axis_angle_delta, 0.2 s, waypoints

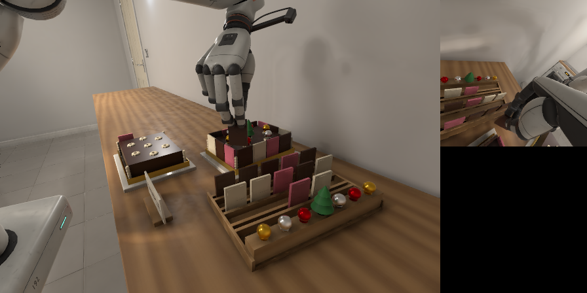R 626 43 976, 1 0 -100, -70 -71 -1, 1, tips 21 54 177, 34 75 179, 9 77 178, -14 60 80, -31 59 72. Camera 438 -406 1121, 27 87 -41, 94 -33 -6

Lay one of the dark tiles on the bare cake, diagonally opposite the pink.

position: -3.6 3.9 -0.4; rotation: 0.02 0.11 -0.99 9.6; gripper: 0.0; thumb: 0.1 1.1 -0.3; index: -0.2 -0.6 -0.2; middle: -0.1 -0.5 -0.2; ring: 0.0 0.0 0.0; little: 0.1 0.0 0.0
